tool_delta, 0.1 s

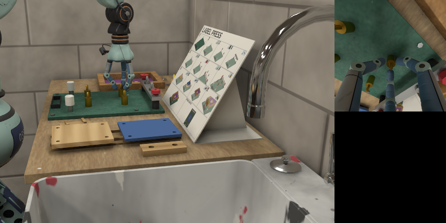R -164 336 1361, -1 100 -2, 92 2 38, 27, tips 0 -21 147, 20 12 146, -18 11 147. Base. Camera 391, 0 30 95, 100 -1 0

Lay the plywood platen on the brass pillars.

R496498473500500500510t500494500i503502500m495502500
